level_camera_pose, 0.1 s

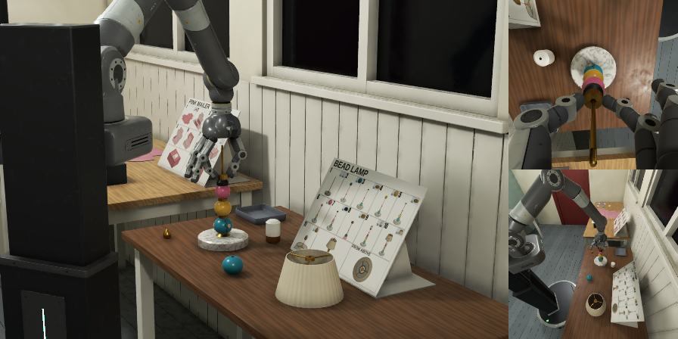R -95 522 2230, 0 100 0, -93 0 -37, 24, tips 0 -25 176, 30 94 177, 0 23 178, -30 96 176. Base. Camera 749, 0 23 97, 100 0 0
R476631808500600500407500463024t500500500i500500500m500500500r500500500 B500500500

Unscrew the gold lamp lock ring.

R476631808500600500419500442009t500503499m500496499r500499500
